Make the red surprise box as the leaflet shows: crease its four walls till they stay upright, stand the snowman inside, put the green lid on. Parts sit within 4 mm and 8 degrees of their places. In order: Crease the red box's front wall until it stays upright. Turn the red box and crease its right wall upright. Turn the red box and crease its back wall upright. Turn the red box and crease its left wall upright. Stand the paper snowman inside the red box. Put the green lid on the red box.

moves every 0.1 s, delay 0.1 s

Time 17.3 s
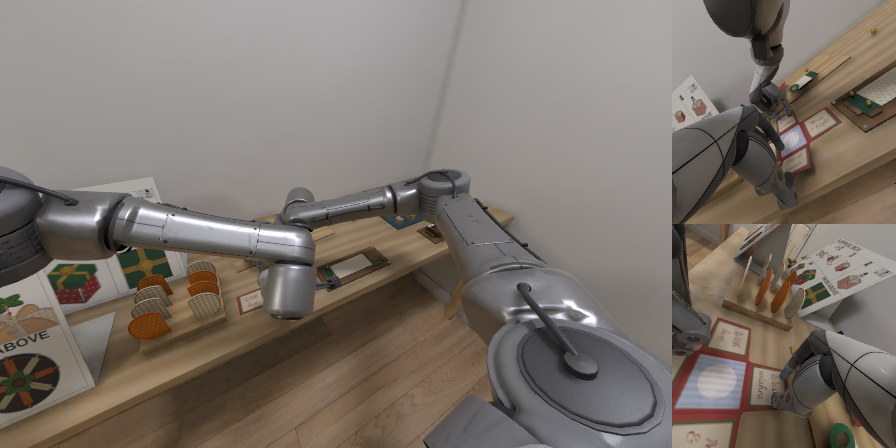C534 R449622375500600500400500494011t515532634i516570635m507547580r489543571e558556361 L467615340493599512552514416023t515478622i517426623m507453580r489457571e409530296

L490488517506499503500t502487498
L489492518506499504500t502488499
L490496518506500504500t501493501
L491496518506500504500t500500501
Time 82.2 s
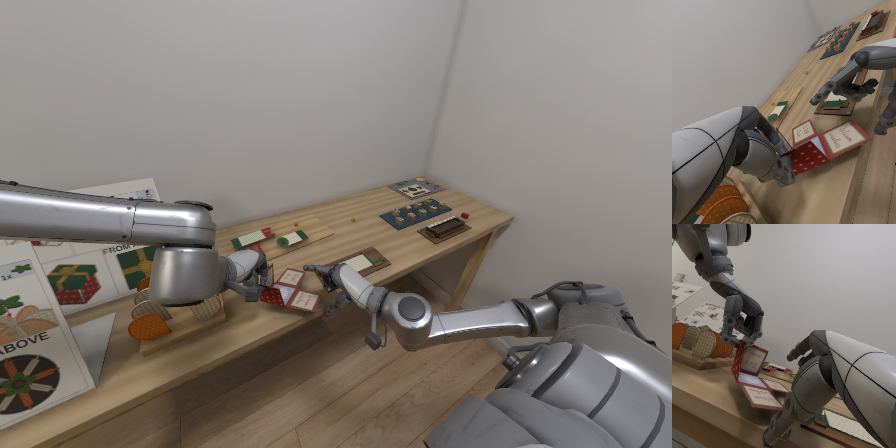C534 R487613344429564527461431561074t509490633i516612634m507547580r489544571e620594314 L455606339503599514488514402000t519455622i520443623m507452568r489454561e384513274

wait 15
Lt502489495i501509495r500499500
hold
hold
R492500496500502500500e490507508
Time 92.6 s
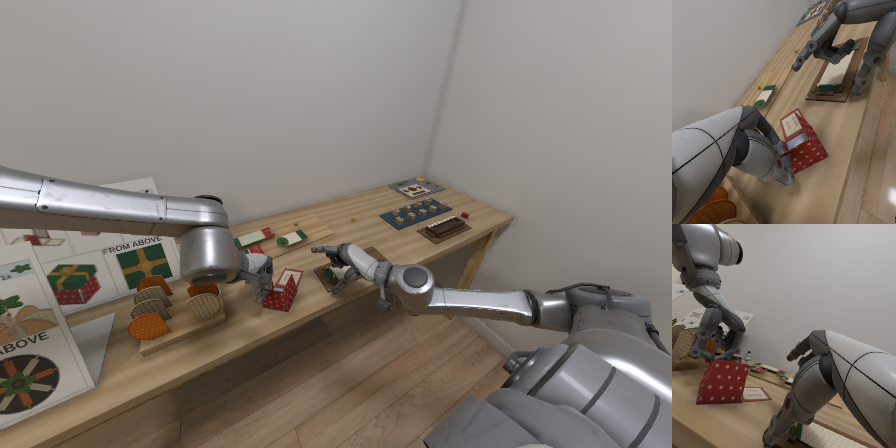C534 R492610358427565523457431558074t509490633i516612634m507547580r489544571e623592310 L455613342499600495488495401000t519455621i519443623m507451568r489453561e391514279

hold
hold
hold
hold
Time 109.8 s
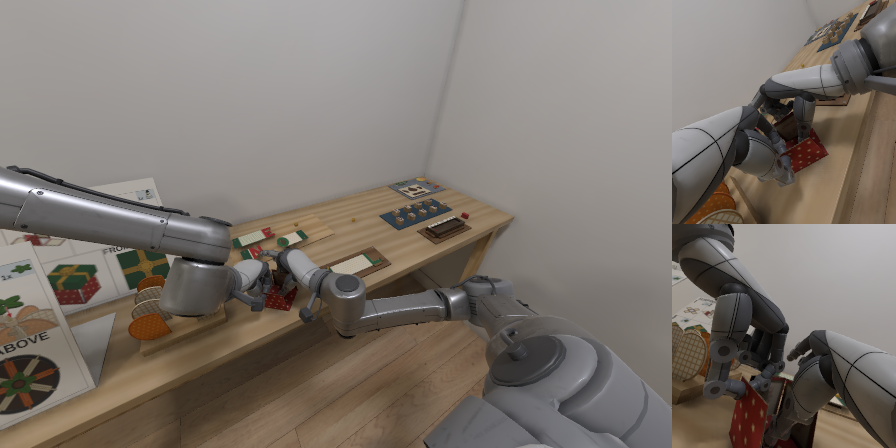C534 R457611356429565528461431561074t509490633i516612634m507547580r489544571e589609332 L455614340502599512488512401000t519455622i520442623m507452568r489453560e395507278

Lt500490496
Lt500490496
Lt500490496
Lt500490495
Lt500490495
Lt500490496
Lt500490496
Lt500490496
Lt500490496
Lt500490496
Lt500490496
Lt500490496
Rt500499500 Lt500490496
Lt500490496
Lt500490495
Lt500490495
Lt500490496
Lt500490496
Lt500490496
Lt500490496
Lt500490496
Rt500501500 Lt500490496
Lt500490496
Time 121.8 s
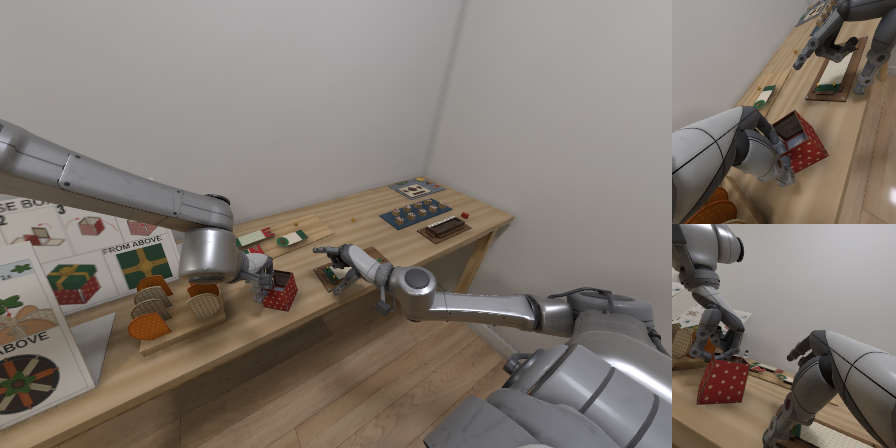C534 R493609357428565525458431559074t509489633i516612634m507547580r489544571e624593309 L455613342499600496488496401000t519455621i520443623m507452568r489453560e406500281

R490463511497496490500
R487462516496496486500 Lt500501500i500499500
R486473520495496482500e480425536 Li500499500e500501501
R486484521494495481500e476444530 L500499498t499503500i499496500e501501501
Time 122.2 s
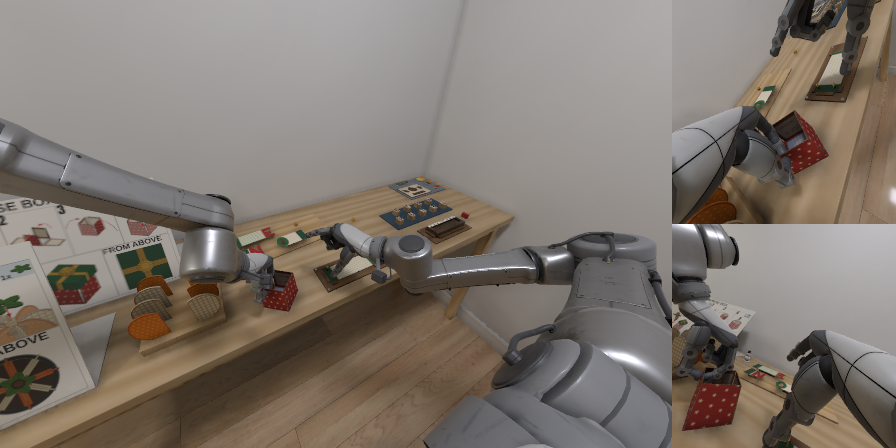C534 R489596362436575518447440560074t509489633i516612634m507547580r489544571e621566325 L456613342499600496488495401000t518457622i520441623m507452568r489453560e406500280

R485489523495495480500e472458528 L501499498t499509500i499491500m500501504r500502504e500502501
R484489524496494479500e467467528 Lt499510500i499491500m500501506r500503507
R481488523496494477500e463473530 L500498498m500500506r500503508
R479486524497493476500e453475532 L500489498m499500507r500501506
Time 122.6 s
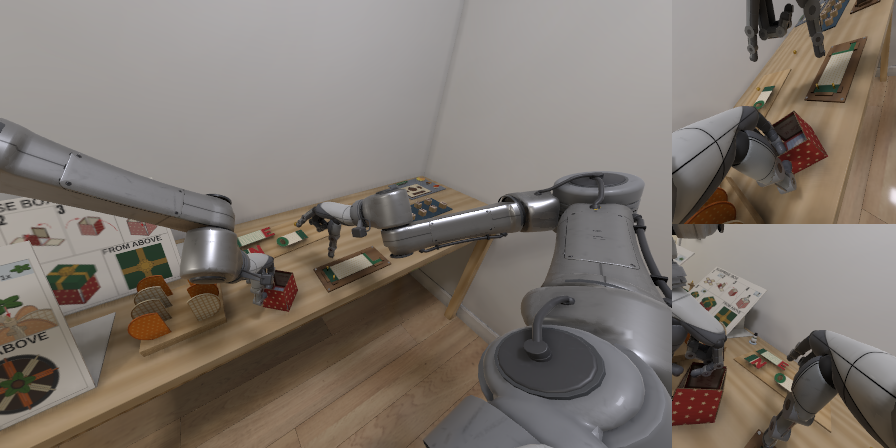C534 R484592372459591507428463559074t509489633i516612634m507547580r489544571e609546337 L456613342499600496488495401005t517464622i519433623m507453571r489455564e406500280

R477482525497492474500 L499477498m499500506r500500504
R480481519498493478500 L495462498501499500500r500500503
R486484511500495484500 L490451496501498499500
R493490505501498491500 L488444494501497499500m500500501
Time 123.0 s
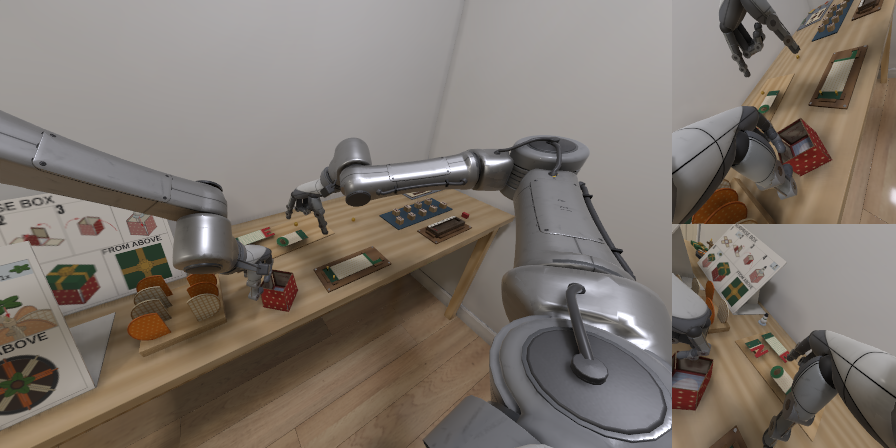C534 R478587382492600499415494552074t509489633i516612634m507547580r489544571e590535348 L455604342499600496488496401010t517467622i518431623m506453579r489456570e406494275

R497495501 L487442494502497500500m500500501
L483444494503496500500e481483466
R499499499500500500500 L479447494503495500500e481485465
L469460491504493500500e481489465
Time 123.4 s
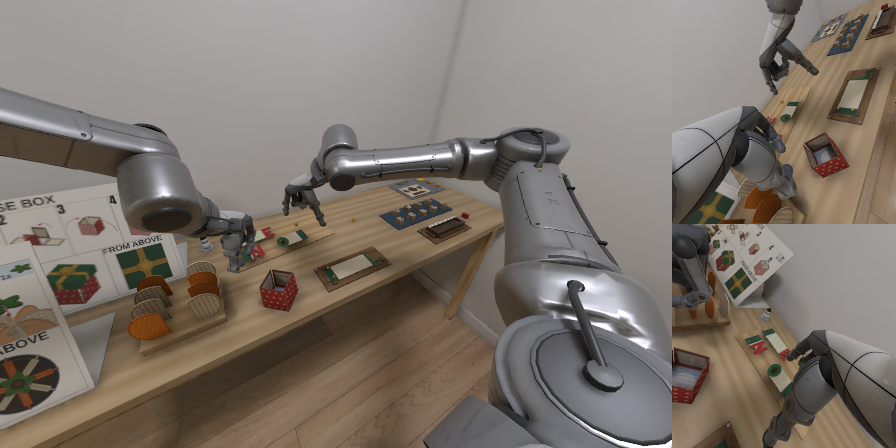C534 R476584384500600500414500550074t509489633i516612634m507547580r489544571e585533351 L449580340499600500493500400010t517467622i518431623m506453580r489456571e397484260

R499499499 L458475488505490500500e481491465
L450488485507488500500e482493465
L447494484508487501500e483495467
L447493483507487501500e484498467
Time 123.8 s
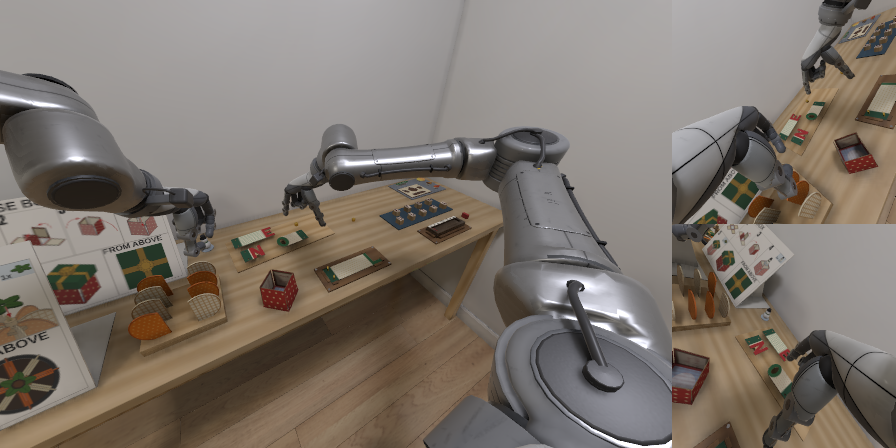C534 R476584384500600500413500550074t509489633i516612634m507547580r489544571e585533351 L433568336499600508507508401010t517467622i518431623m506453580r489456571e390479244

L447488484507487502500e484499466
L449482485507488502500e481505464
L451476485507488503500e477511463
L451472485507488503500e480511464
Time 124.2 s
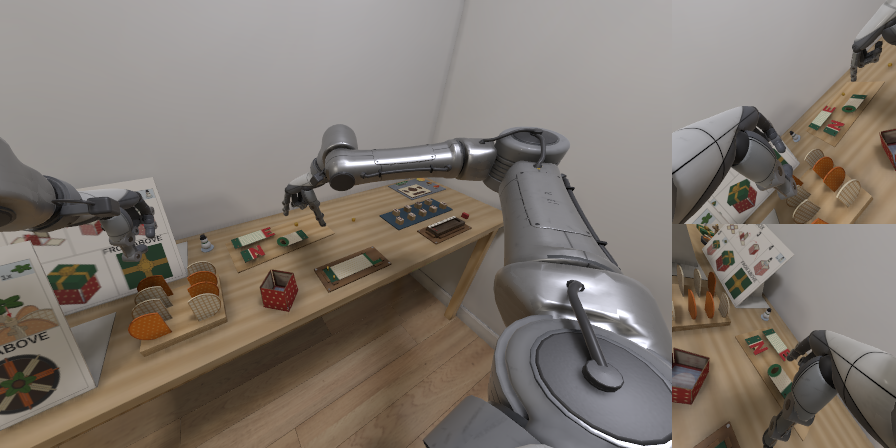C534 R476584384500600500413500550074t509489633i516612634m507547580r489544571e585533351 L410563331495598518525519405010t517467622i518431623m506453580r489456571e382479228

L452470486507488503500e487506466
L455468487506489503500e489508469
L459468488505489503500e487513473
L467473490504491503500e490511481
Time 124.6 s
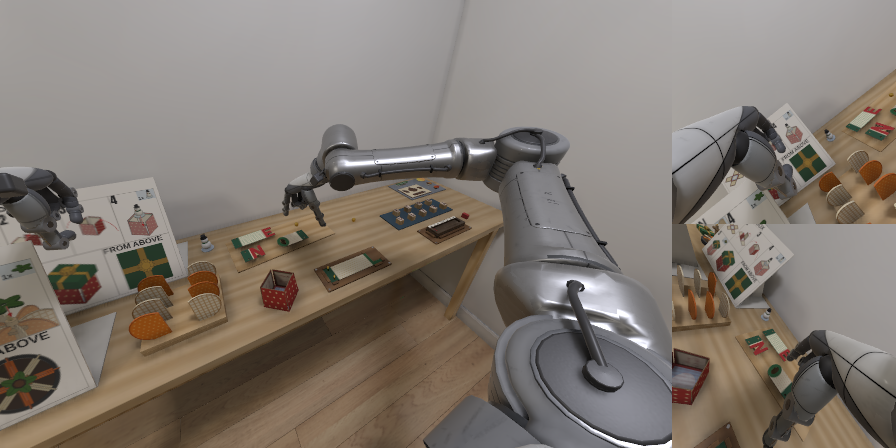C534 R476584384500600500413500550074t509489633i516612634m507547580r489544571e585533351 L390551325489596527539529413010t517467622i518431623m506453580r489456571e375483212

L477480493503494502500e495505488
L489488497502497502500
L497494499
hold
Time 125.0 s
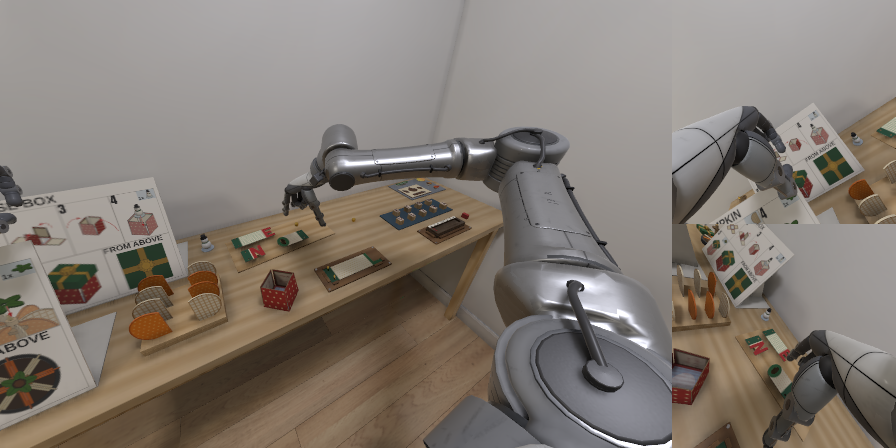C534 R476584384500600500413500550074t509489633i516612634m507547580r489544571e585533351 L379542323484594530547534418010t517467622i518431623m506453580r489456571e372486205

L501499499500500500500
hold
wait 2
R502499499 L501500499
hold
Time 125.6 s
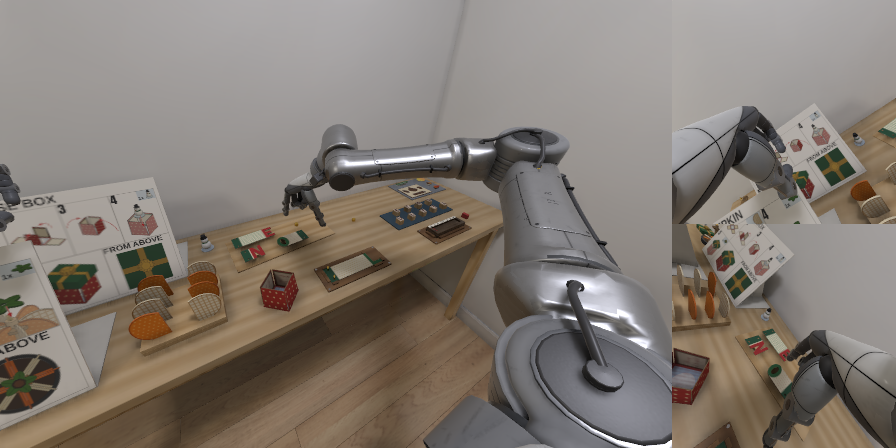C534 R476584384500600500413500550074t509489633i516612634m507547580r489544571e585533351 L379542323483594530547534418010t517467622i518431623m506453580r489456571e372486205

hold
hold
hold
B500505497
B501513493
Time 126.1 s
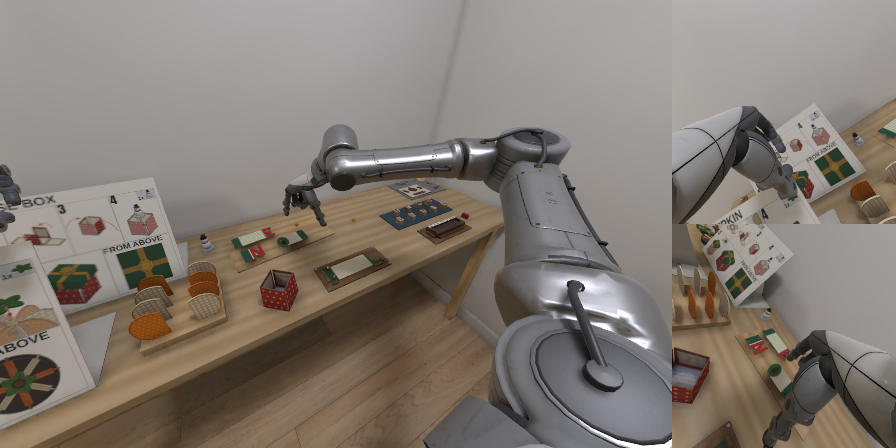C534 R477584384500600500413500550074t509489633i516612634m507547580r489544571e585533351 L379542323483594530546534418010t517467622i518431623m506453580r489456571e372486205

B502522489
B503529485
B504537481
B505545477
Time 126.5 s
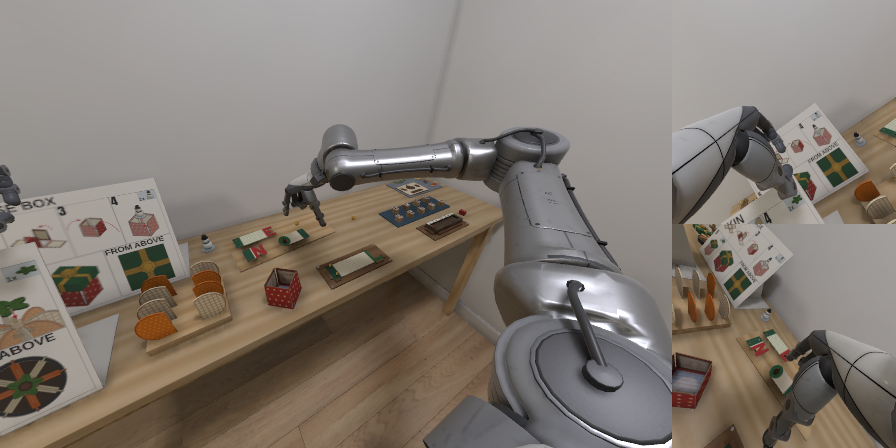C534 R476584384500600500413500550074t509489633i516612634m507547580r489544571e585533351 L379542323483594530546534418010t517467622i518431623m506453580r489456571e371486205

B506552474
B507557470
B508561468
B508565466
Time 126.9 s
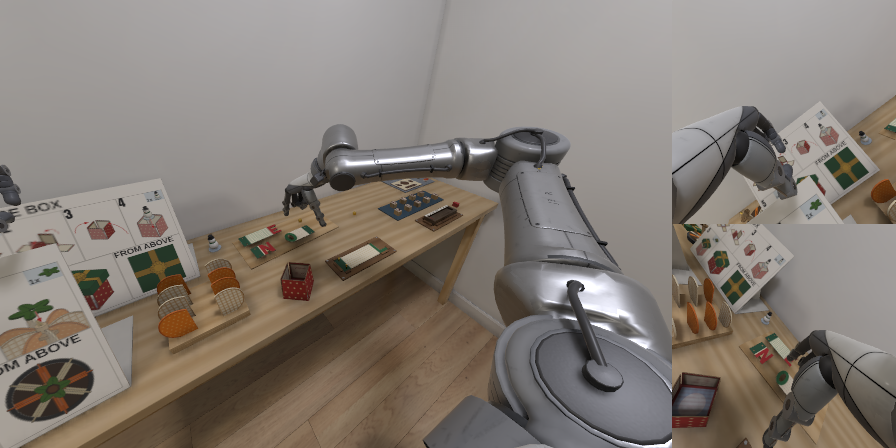C534 R476584384500600500413500550074t509489633i516612634m507547580r489544571e585533351 L379542323483594530546534418010t517467622i518431623m506453580r489456571e371486205

B508569465
B509571463
R499499498 B509572463
B509571463
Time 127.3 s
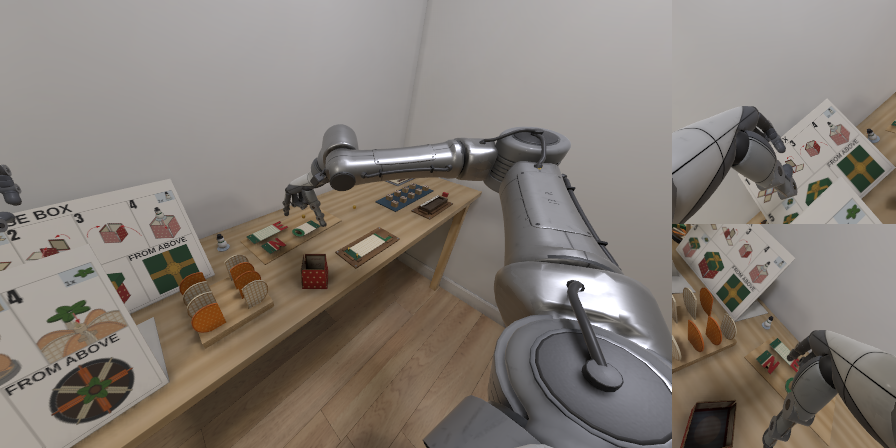C534 R476584384500600500413500550074t509489633i516612634m507547580r489544571e585533351 L379542323483594530546534418010t517467622i518431623m506453580r489456571e372486205

B509569464
B509567465
B508564467
B507560469
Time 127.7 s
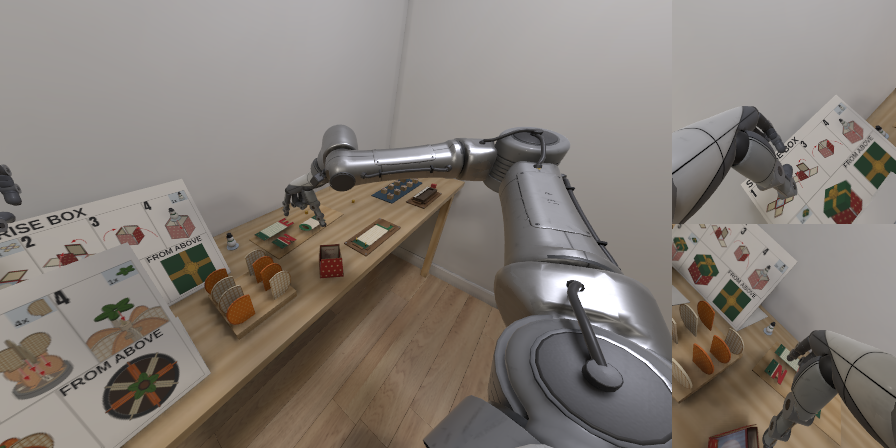C534 R476585384500600500413500550074t509489633i516612634m507547580r489544571e585533351 L379542323483594530547534418010t517467622i518431623m506453580r489456571e372486205

B506555471
B505549475
B505542478
B504535482
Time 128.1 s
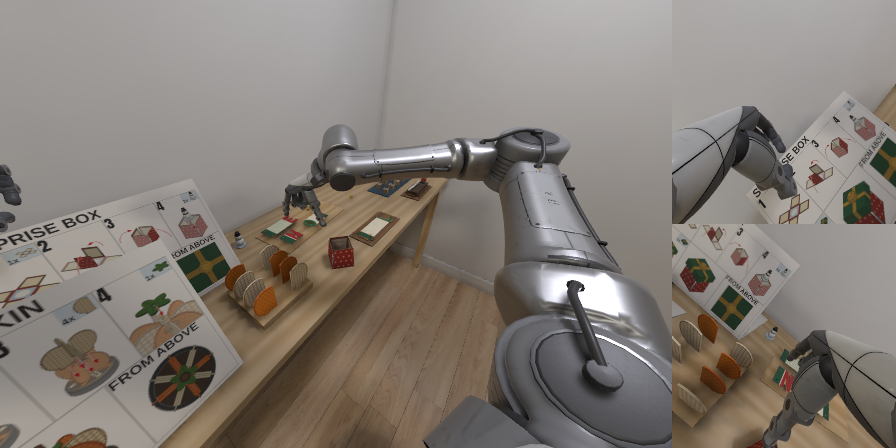C534 R477584384500600500413500550074t509489633i516612634m507547580r489544571e586533351 L379542323483594530547534418010t517467622i518431623m506453580r489456571e372486205

B503527486
B502519491
B501510495
hold
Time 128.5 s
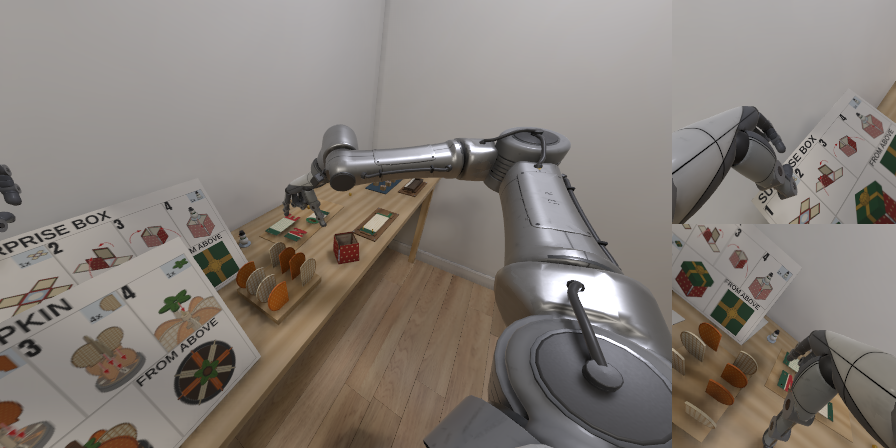C534 R477584384500600500413501550074t509489633i516612634m507547580r489544571e586533351 L379542323483594530547534418010t517467622i518431623m506453580r489456571e373486205

hold
hold
hold
hold
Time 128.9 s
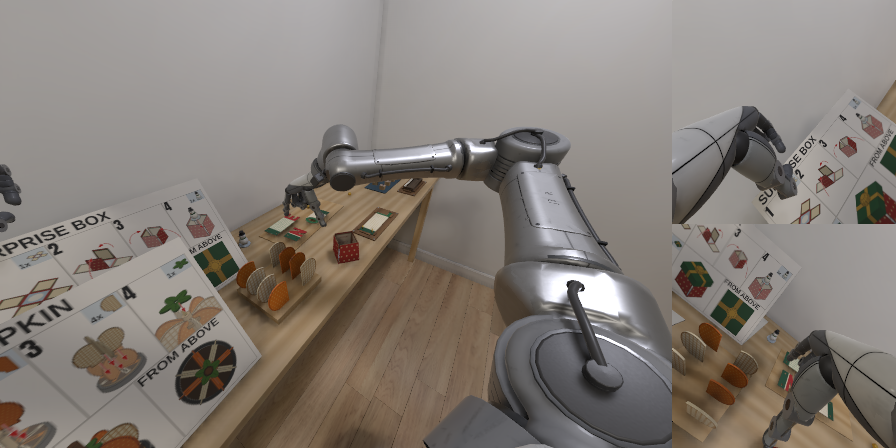C534 R476585384500600500413500550074t509489633i516612634m507547580r489544571e585533351 L379542323483594530546534418010t517467622i518431623m506453580r489456571e372486205

hold
hold
hold
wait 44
R487504504t501505501i500493502 L491503489499498499500t499503500i499497500
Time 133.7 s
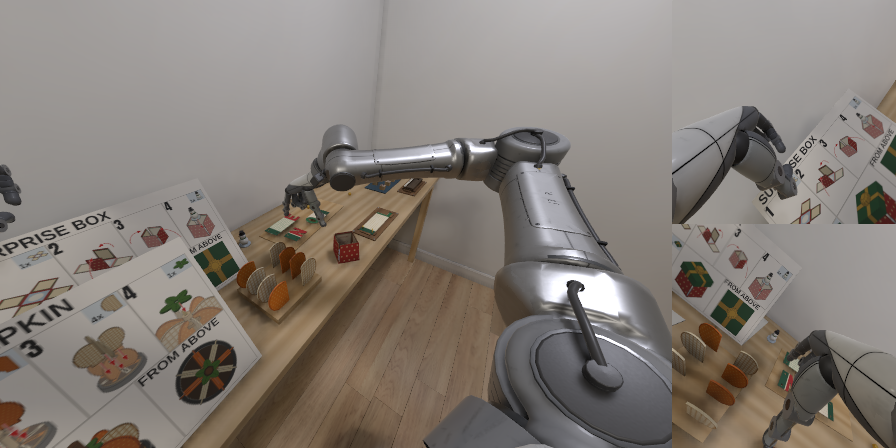C534 R476585384500600500413500550074t509489633i516612634m507547580r489544571e585533351 L379542323483594530546534418010t517467622i518431623m506453580r489456571e372486205

R473509510t501508501i500489502 L481507479498495498500t499507500i499494500
R457513516500501500500t502511501i500487501 L469509468496491497500t498510500i498491500
R447514520t502511500i500488500 L462507460495489496500t498511500i498490500e486524470
R441513522t502510500i500490500 L458503455494489496500t498511504i499489504
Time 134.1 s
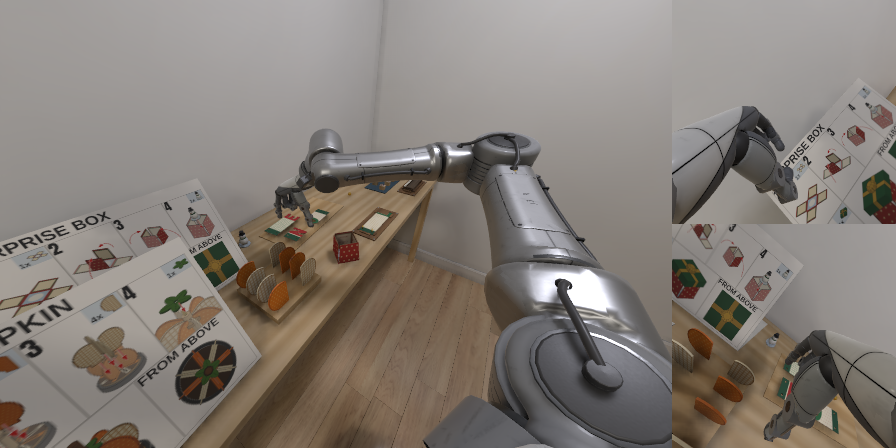C534 R466588388500600499414501550061t510497634i516602636m507547580r489544571e575537356 L372545315483595526553531421018t516473622i517425623m506453580r489456571e369490198

R440510523t502510500i500490500 L457501454494489496500t498510506i500489507
R440507523502501501500t502510500i500490500e433510507 L458499454495488496500t497514510i500489510
R441506523502502501500t502511500i500489500 L459498455495488496500t497513509i500493508
R446515521t502510500i500489500 L458498455494488495500t498511506i500490505
